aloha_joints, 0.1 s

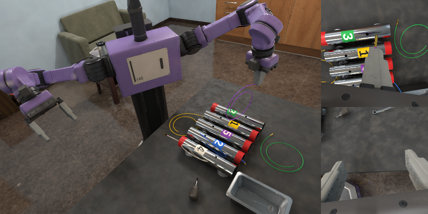R joints 100 111 109 124 93 86 -44, 410 -393 309, 58 40 -71, 57 -82 0, 94. L joints 142 60 55 102 64 128 90, 467 342 272, -3 14 -99, 98 19 0, 0. Torso joints 695. Base. Camera 959 -167 737, -74 17 -65, 33 94 -13
[2.471, 1.042, 0.952, 1.772, 1.122, 2.229, 1.572, 0.00, 1.742, 1.935, 1.904, 2.156, 1.622, 1.503, -0.768, 1.00, 0.695, 0.000, 0.000, 0.000]

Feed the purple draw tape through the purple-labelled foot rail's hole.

[2.462, 1.047, 0.978, 1.813, 1.182, 2.154, 1.343, 0.00, 1.743, 1.936, 1.904, 2.156, 1.622, 1.502, -0.768, 1.00, 0.695, 0.000, 0.000, 0.000]
